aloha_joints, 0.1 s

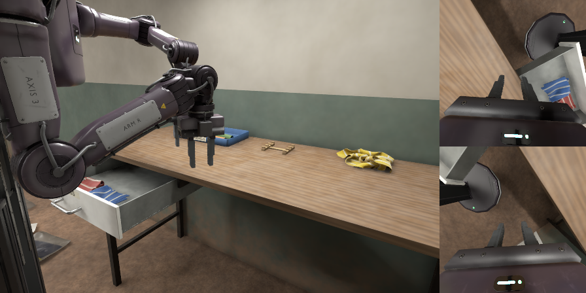R joints 0 5 -24 117 10 -115 -74, 397 -110 973, 0 0 -100, 100 -3 0, 37. L joints 90 31 -109 109 -72 -6 76, 404 102 971, 0 0 -100, -100 2 0, 36. Torso joints 848. Base. Camera 203 -720 1202, 36 89 -28, 93 -37 0
[1.578, 0.540, -1.900, 1.900, -1.261, -0.096, 1.320, 0.33, -0.004, 0.084, -0.412, 2.042, 0.179, -2.011, -1.286, 0.34, 0.848, 0.000, 0.000, 0.000]

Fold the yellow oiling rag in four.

[1.579, 0.540, -1.900, 1.901, -1.262, -0.096, 1.321, 0.33, -0.005, 0.085, -0.412, 2.043, 0.179, -2.011, -1.287, 0.34, 0.848, 0.037, -0.048, 0.036]
